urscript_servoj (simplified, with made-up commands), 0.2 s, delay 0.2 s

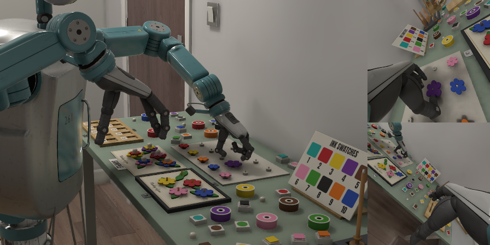R joints 110 98 -70 136 -76 75 -168, 361 -324 263, 0 0 -100, 86 50 0, 96, tips 15 -12 123, 21 106 124, 4 106 125. L joints 105 55 -118 104 64 -32 35, 548 232 27, 0 0 -100, -86 50 0, 31, tips 15 -15 107, 16 -78 107, 6 -44 74. Torso joints 242. Base. Camera 562 -1302 564, -10 96 -27, 99 10 0
right: servoj([1.9273, 1.7020, -1.2197, 2.3752, -1.3261, 1.3055, -2.9357])
right: rq_move(0)
right: set_thumb([0.015, -0.012, 0.123])
right: set_index([0.021, 0.106, 0.124])
right: set_middle([0.004, 0.106, 0.125])
left: servoj([1.8296, 0.9518, -2.0677, 1.8197, 1.1122, -0.5588, 0.6164])
left: rq_move(173)
left: set_thumb([0.015, -0.015, 0.107])
left: set_index([0.016, -0.078, 0.107])
left: set_middle([0.006, -0.044, 0.074])
set_torso([0.242])
set_base([0.000, 0.000, 0.0000])

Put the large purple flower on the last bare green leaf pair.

left: servoj([1.8129, 0.9509, -2.0612, 1.8169, 1.0878, -0.5515, 0.6406])
left: rq_move(174)
left: set_middle([0.006, -0.044, 0.073])
